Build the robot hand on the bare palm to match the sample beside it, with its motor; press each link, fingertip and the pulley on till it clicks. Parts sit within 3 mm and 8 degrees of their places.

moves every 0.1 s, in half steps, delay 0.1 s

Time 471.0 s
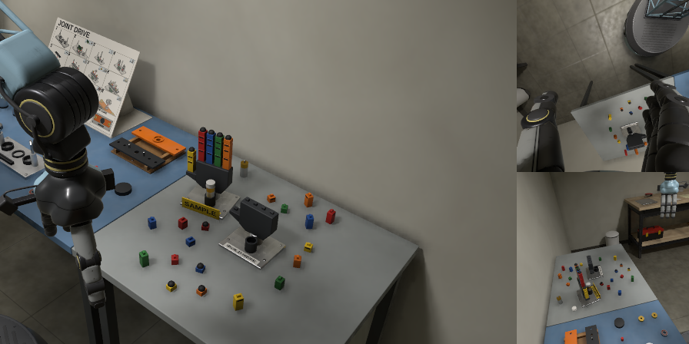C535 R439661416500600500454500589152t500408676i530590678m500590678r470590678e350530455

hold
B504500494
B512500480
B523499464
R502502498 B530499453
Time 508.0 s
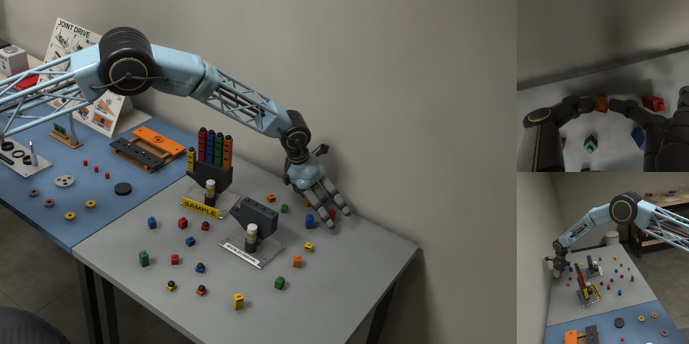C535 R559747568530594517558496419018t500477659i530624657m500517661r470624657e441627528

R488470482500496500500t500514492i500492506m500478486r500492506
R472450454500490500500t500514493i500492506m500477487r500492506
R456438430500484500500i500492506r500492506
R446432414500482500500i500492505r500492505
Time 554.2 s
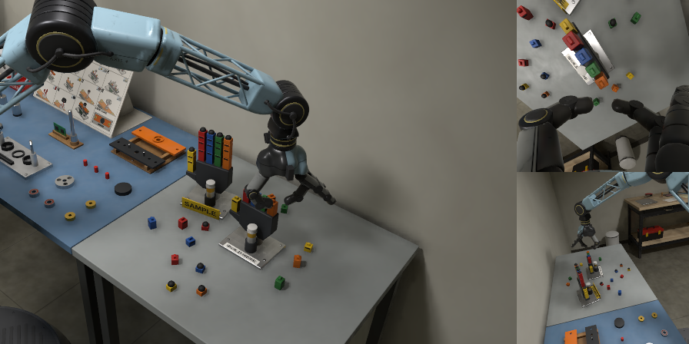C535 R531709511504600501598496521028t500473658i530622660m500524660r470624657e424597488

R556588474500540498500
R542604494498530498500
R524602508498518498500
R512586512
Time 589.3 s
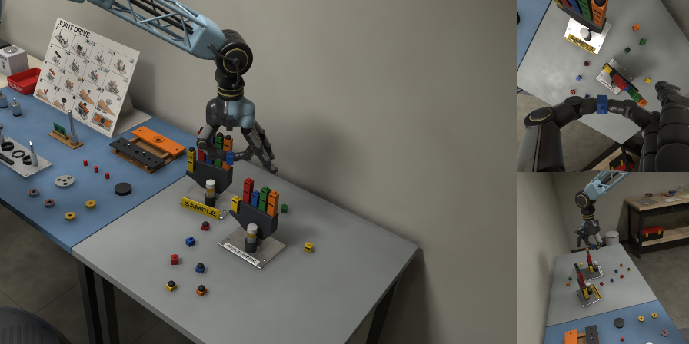C535 R500689530504600500600496505011t500480657i530597676m500515659r470603673e396570504

R544504492500436500500
R546512492500434500500
R544522496500434500500
R540536496500440498500
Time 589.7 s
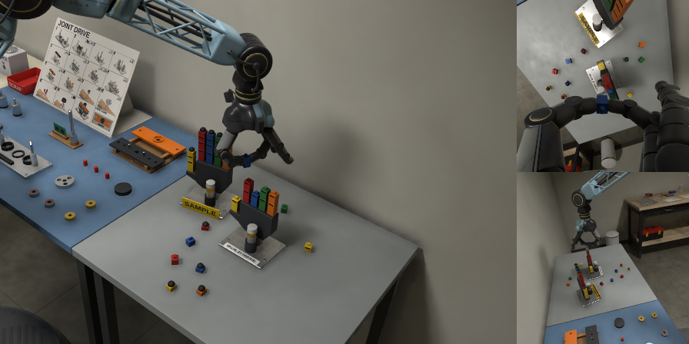C535 R509690529503600502586497551011t500480657i530597676m500515659r470603673e405576497

R530558496502456498500
R518570496500472500500
R510556500500486500500
R504534502
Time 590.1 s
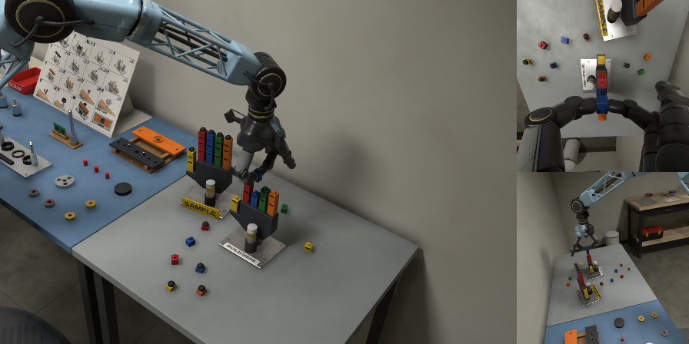C535 R516701528502600503563496577011t500480657i530597676m500515659r470603673e415585493

R498514500
R498508500
R500504500
hold
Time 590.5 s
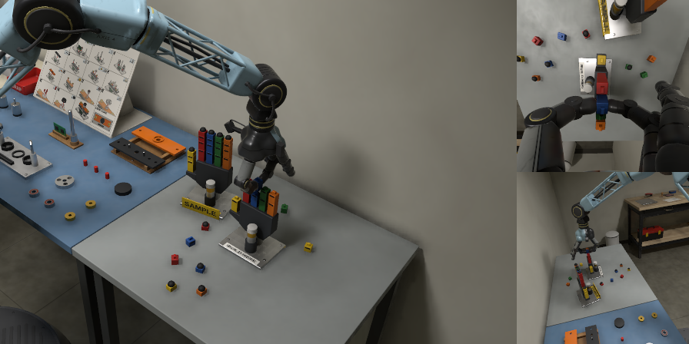C535 R517706528502600503562496579011t500480657i530597676m500515659r470603673e416587493

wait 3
R498500500
R498502500
R498506500
R498510500
R498512500
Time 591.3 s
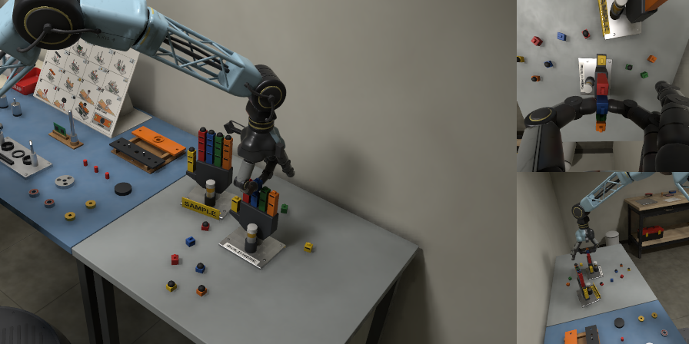C535 R516707528502600503562496579011t500480657i530597676m500515659r470603673e417587493

R500512500
R500512500
R500512500
R500510500
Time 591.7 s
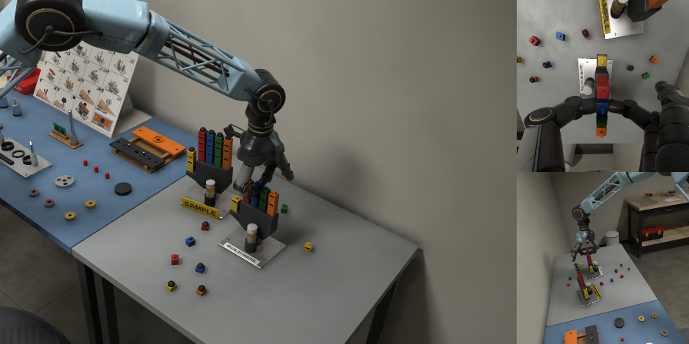C535 R516709528502600503562496579012t500481657i530597676m500515659r470603673e417588493

R500516500
R500520500
R500524500500500500500
R500500500
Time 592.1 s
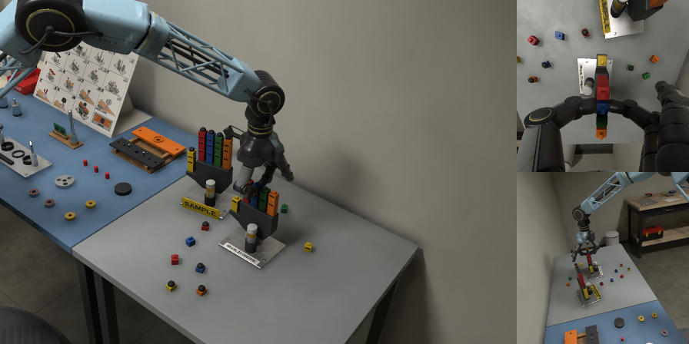C535 R516710528503600503562496579012t500481656i530597676m500515658r470603673e418588493

R500498500
hold
hold
hold
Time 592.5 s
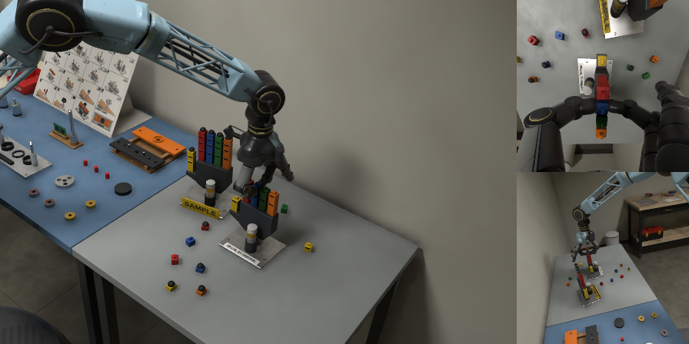C535 R516710528503600503562496579012t500480656i530597676m500515659r470603673e417588493

hold
R498498500
R498494500
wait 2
R500494502t500510495i500499500m500482491r500504498
Rt500503498m500493497r500501499
R500494500t500499500i500501500m500499500r500499500
Ri500501500m500500499r500499501
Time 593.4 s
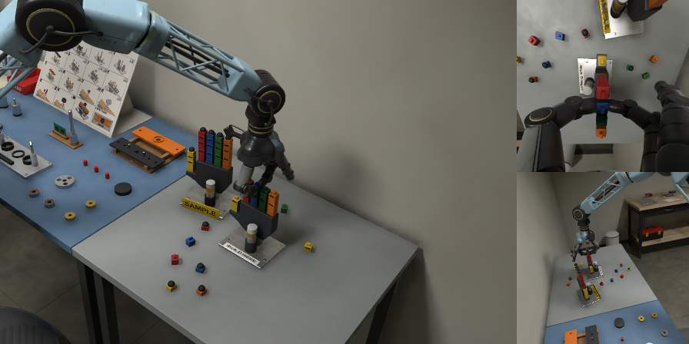C535 R516709528502600503562496579012t500480657i530596676m500515660r470604673e417588493

Rt500500499m500501499
Rt500500499
Rt500498499i500503498m500503499r500502499
Rt500493500i500511494m500507499r500508495
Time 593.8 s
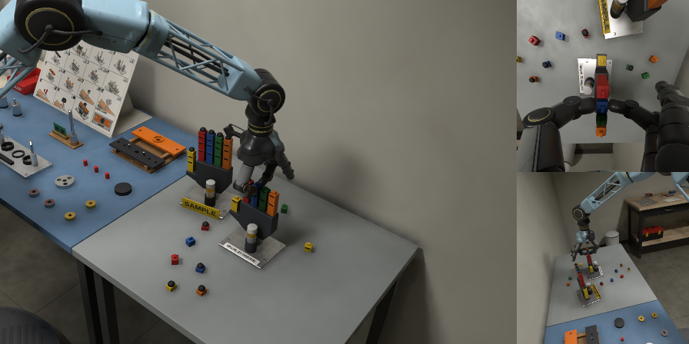C535 R516709528503600503562496579016t500478657i530597676m500518660r470604673e417587493

Rt500492501i500516491m500508500r500514490
Rt500496501i500516490m500505501r500511492
R498498500i500512491r500506495
R498484500t500501500i500508493r500510492
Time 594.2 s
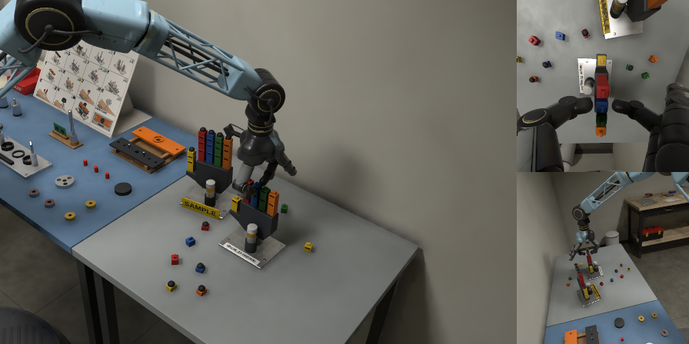C535 R516708528503600503562496579030t500472658i530614666m500525660r470614666e417587493

R502468500i500509493
R510446498500498500500i500507494r500510491
R524434496500494500500i500505496r500505496
R554448490500488500500r500505496
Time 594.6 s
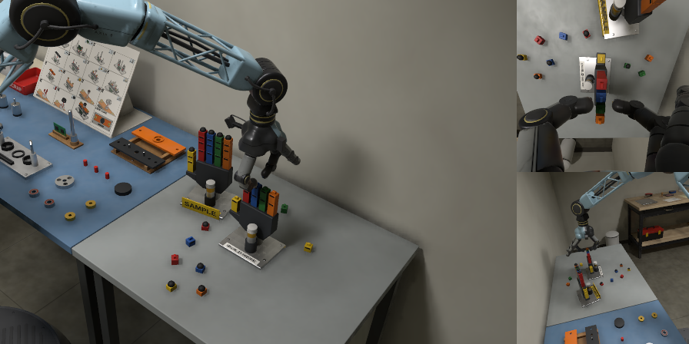C535 R518700528503600503561496579029t500473658i530623658m500525660r470620661e415585493

R582478484500482500500i500501499r500503497
R602514480500480502500r500503497
R604534480498478500500
R598556482498478500500
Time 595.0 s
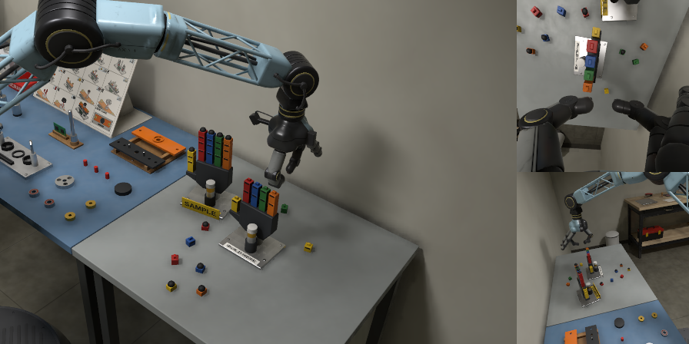C535 R535697524501600504550496587029t500473658i530624657m500525660r470623658e424595493

R588574482500482498500r500501499e572604522
R566596488500486498500
R542608494498492498500
R522618496498496498500
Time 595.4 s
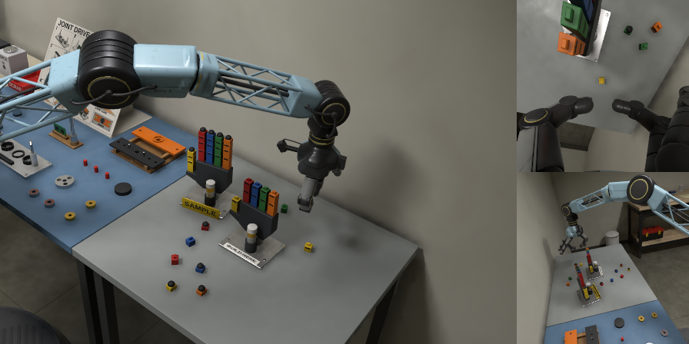C535 R551713521500600504539496592029t500473658i530624657m500525660r470625657e439617497

R510620496
R502608498
R500590500
R500564500
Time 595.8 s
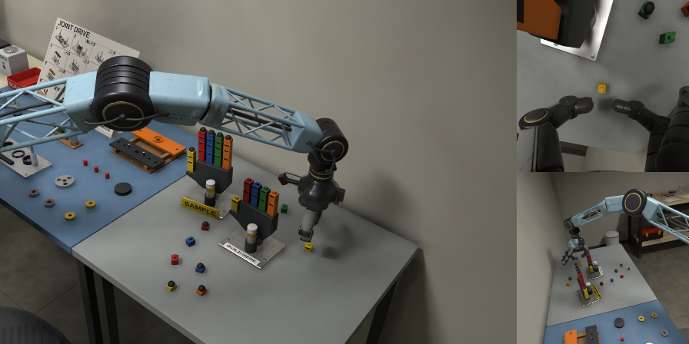C535 R554736521501600503538497593029t500473658i530624657m500525660r470625657e445630497

R500540500
R498518500
R500506500
R500500500
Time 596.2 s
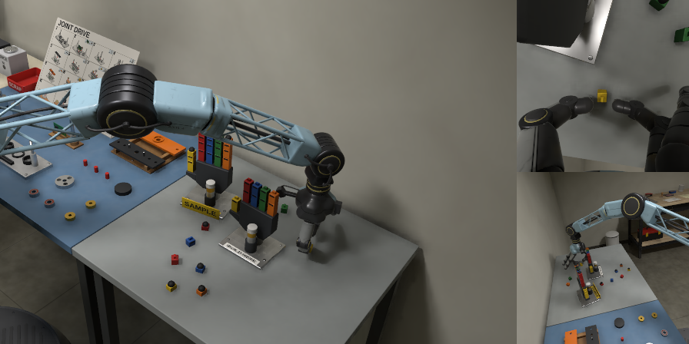C535 R554744521501600503538497593029t500473658i530624657m500525660r470625657e447635498

hold
hold
R500506500
R500514498
R500526498
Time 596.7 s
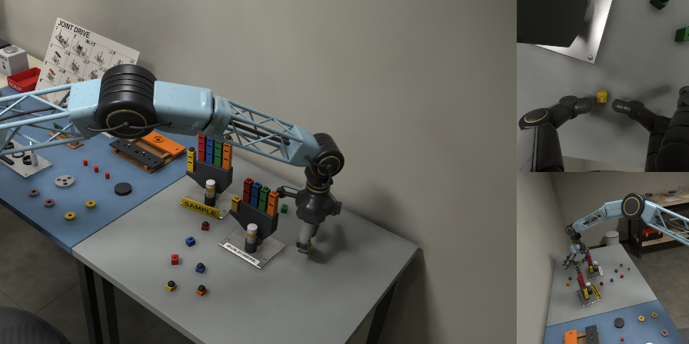C535 R554745521501600503538497593029t500473658i530624657m500525660r470625657e447635498

R500530500
R500526502
R500516500t500502500m500498500
R500508500t500505500m500495500
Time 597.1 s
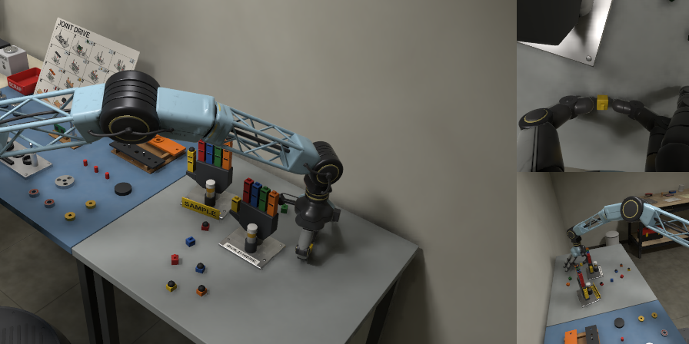C535 R554750521501600503538497593029t500473658i530624657m500525660r470625657e448638498

R500504500
Rt500504500m500495500
Rt500503500m500495500
Rt500503500m500495500
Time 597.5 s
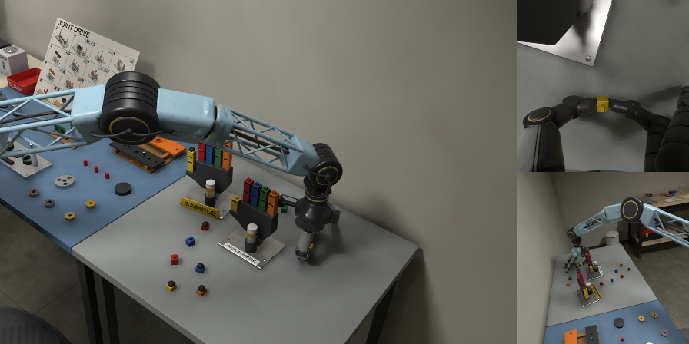C535 R554751521501600503538497593019t500478658i530624657m500520660r470625657e448639498

Rt500503500m500495500
Rt500501499m500496498
Rt500506496i500495505m500488493r500494505
R500498500t500512493i500493506m500480487r500493506
R500482500t500513492i500493506m500478486r500493506
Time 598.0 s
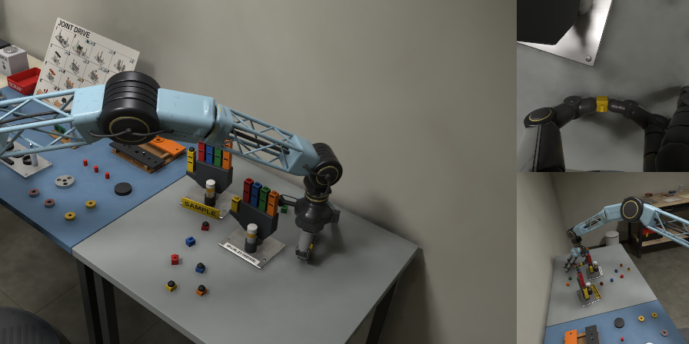C535 R554751521501600503538497593014t500479658i530624658m500516660r470624657e448639498

R502460502t500514492i500492506m500478487r500492506
R508426506t500514493i500492506r500492506
R512400510i500492506r500492506
R510380514i500492505r500492505
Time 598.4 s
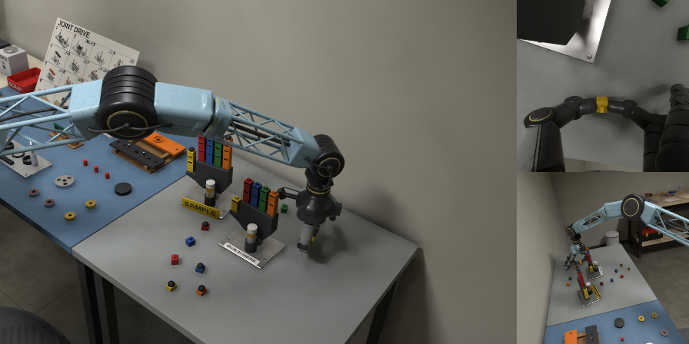C535 R554743521501600503538497593012t500480657i530614665m500515659r470614665e447635498

R502374516500502500500i500492505r500492505
R486376516500504500500i500493504r500492505
R468382516500506502500i500493504r500492505e466428496
R444398516500510502500e454412480
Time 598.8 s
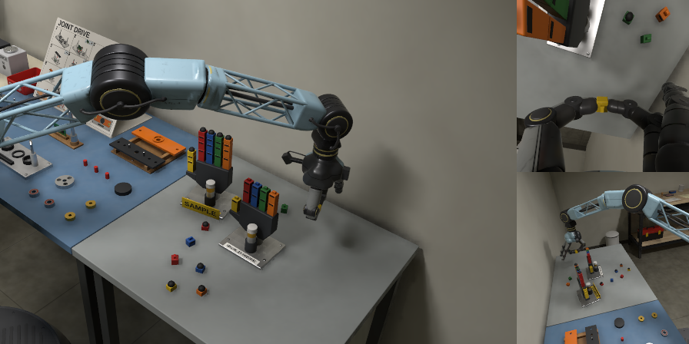C535 R555717525502600503539496592012t500480657i530605672m500515659r470605672e442623500

R428414514500510502500i500495502
R414432514502510502500
R404446514502512502500i500497501
R394460512500512502500i500496502
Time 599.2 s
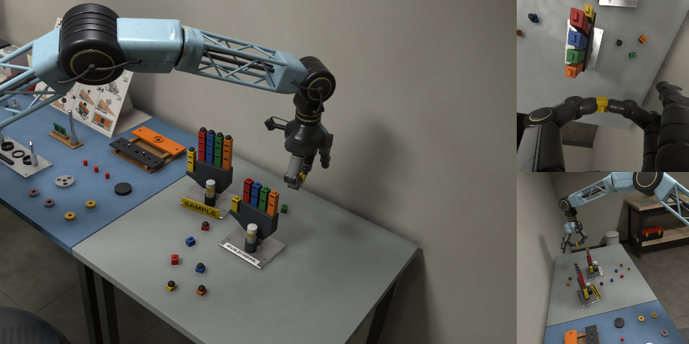C535 R540698528502600503546496589011t500480657i530598675m500515659r470599675e430602497

R386470512500514502500
R382486514500514502500
R384510518502514502500
R402540522502514502500
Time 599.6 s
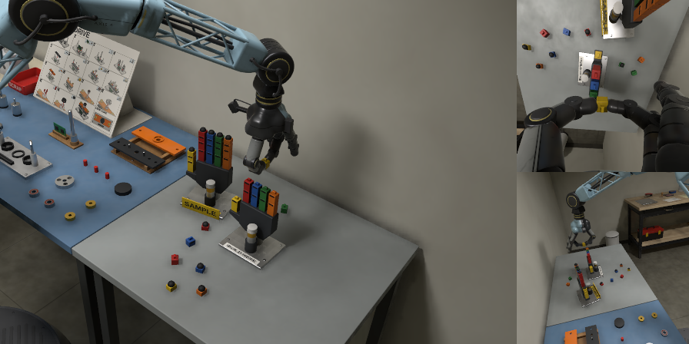C535 R517692530503600503554496584011t500480657i530595676m500515659r470599675e412582496

R442576524500510502500
R478600524500506502500
R502606520
R508586512500502502500
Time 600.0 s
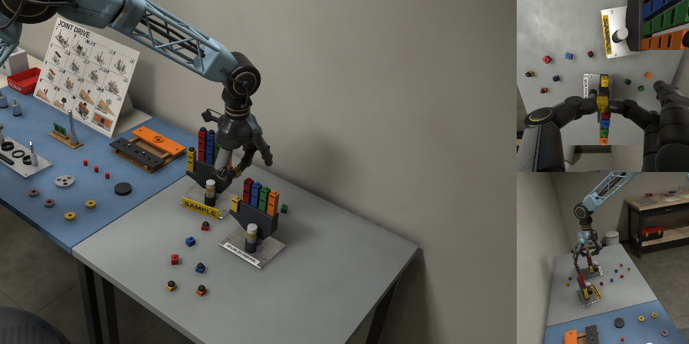C535 R503706535503600503561496579011t500480657i530594677m500515659r470599675e408578498

R508556506
R504530504
R500514500
hold
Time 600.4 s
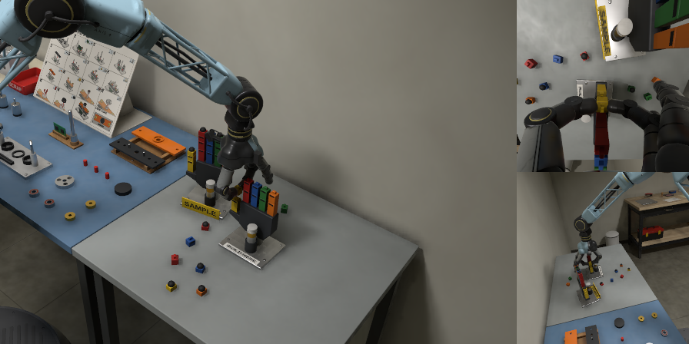C535 R504719537502600503561497579011t500480657i530594677m500515659r470599675e415585500

R500502500
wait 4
R500500500
R500502498
R500506498
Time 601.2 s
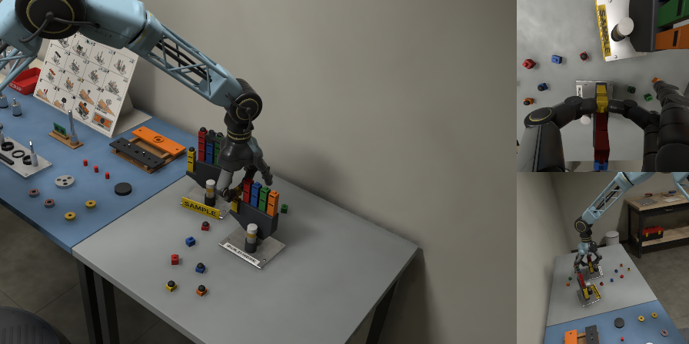C535 R504720537502600503561496579011t500480657i530594677m500515659r470599675e415585500

R500510500
R500510500
R500510500
R500512500
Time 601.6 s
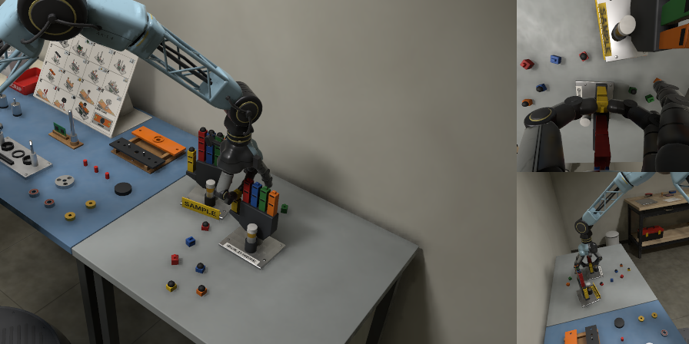C535 R504722537502600503561496579011t500480657i530594677m500515659r470599675e416586500

R500512500500498498500
R500512500
R500516500500500500500
R500520500
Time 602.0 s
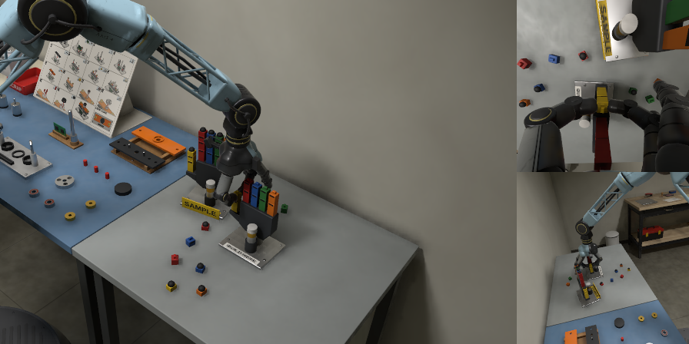C535 R504723537503600503561496579012t500481656i530594677m500515659r470599675e416586500

R502500500500500500500
R500498500
hold
hold
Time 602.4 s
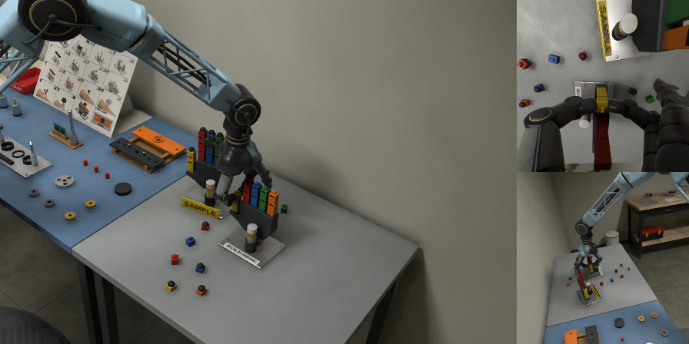C535 R504723537503600503561496579012t500480657i530594677m500515659r470599675e416586500

hold
hold
R500498500
R500494500
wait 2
Rt500510494m500482490
R500494500t500504498m500493497
Rt500499500m500499500
Rm500500499
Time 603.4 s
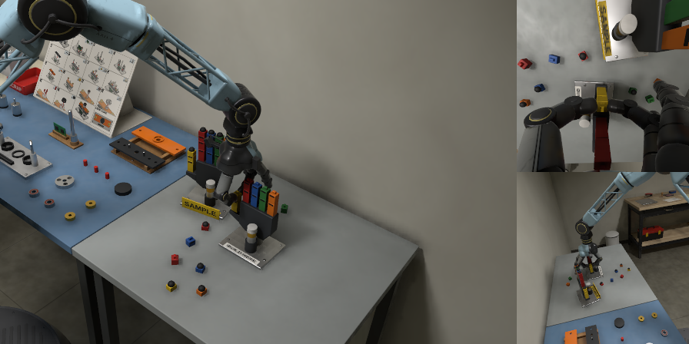C535 R504723537503600503561496579013t500480657i530594677m500516660r470599675e416586500

Rt500499499m500500499
Rm500500499
Rt500498499m500502499
Rt500494500i500510495m500508499r500508495
Rt500493501i500517491m500509500r500515491
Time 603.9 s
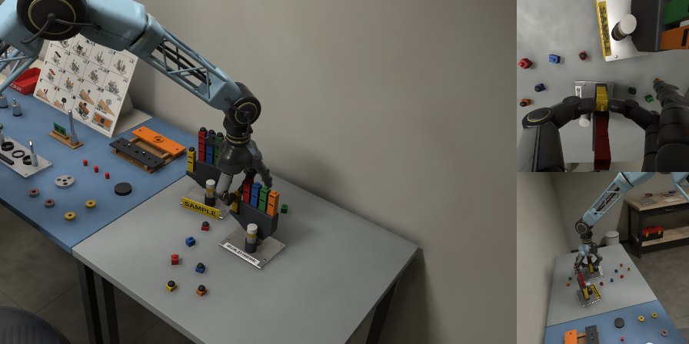C535 R504722537503600503561496579017t500478657i530594677m500518660r470599675e416585500

Rt500496501i500523486m500506501r500516490
R500498500t500499501i500519487m500502501r500514490
R500484500i500512491r500509493
R500464498t500501500i500508493r500508493
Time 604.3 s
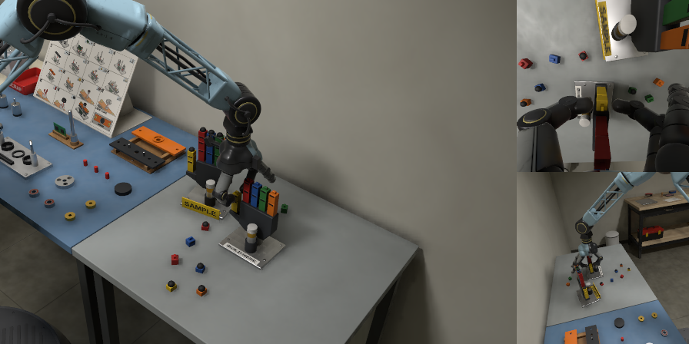C535 R504722537503600503561496579030t500472658i530616664m500525660r470615665e416585500

R498430498500502500500r500506494
R492406494500506502500r500504496
R476402480500514502500r500503497
R458420462500524502500i500501499
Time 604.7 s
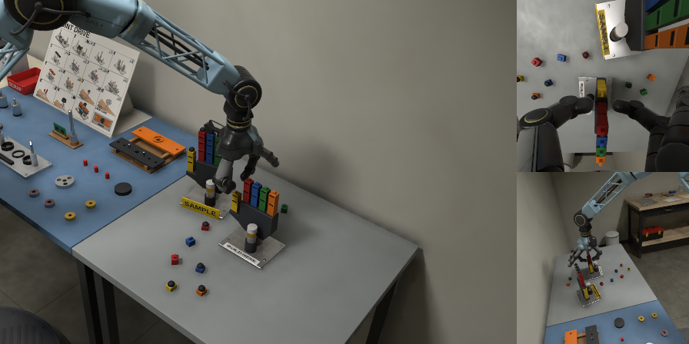C535 R504709536503600503562496578029t500473658i530624658m500525660r470623658e410580500

R436450444500538500500
R420480432500548500500
R414506424500550502500
R414522424500550502500
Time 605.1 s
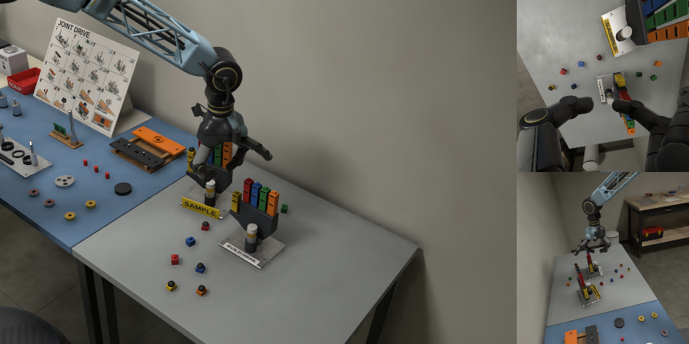C535 R491697525504600502580495559029t500473658i530625657m500525660r470624657e393568498

R418540428500550502500
R422554432500546502500
R438578444500536502500
R456600462500526502500
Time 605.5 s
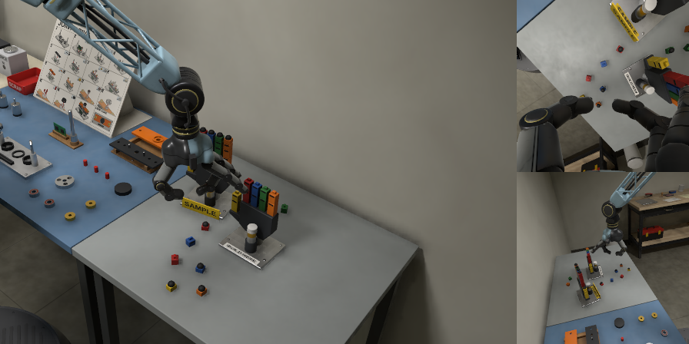C535 R474705510505600501596495527029t500473658i530625657m500525660r470624657e383562497

R476616480500514502500
R490620490e578544490
R496608496498502500500e576546494
R498592498e564544500
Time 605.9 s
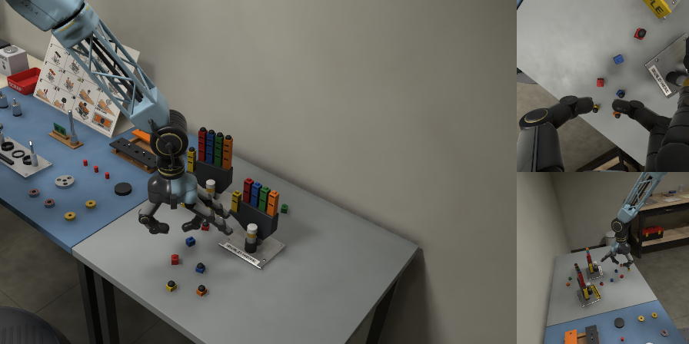C535 R467729504503600501599497514029t500473658i530625657m500525660r470624657e394569495

R498564502e544532504
R498538502e526520504
R500516500e512508504
Re504502502
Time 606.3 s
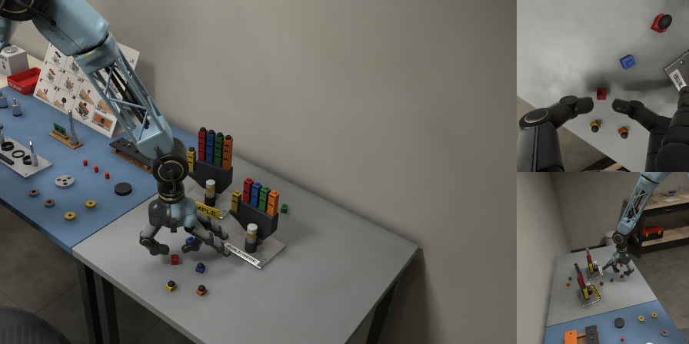C535 R467743504503600500599497513029t500473658i530625657m500525660r470624657e405576495

hold
hold
hold
R500506502
R498514502
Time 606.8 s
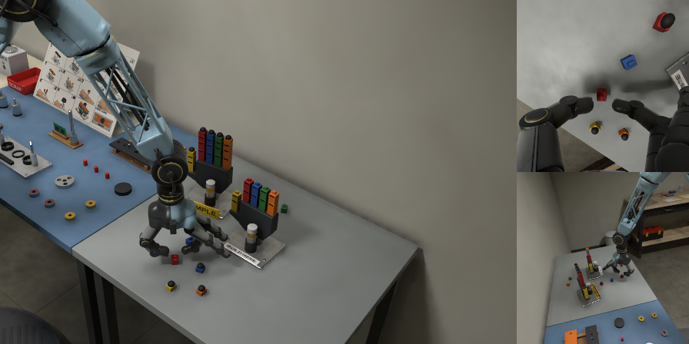C535 R467744504504600500599496513029t500473658i530625657m500525660r470624657e405576496

R498526502
R498530500
R500524500
R500516500t500501500m500498500
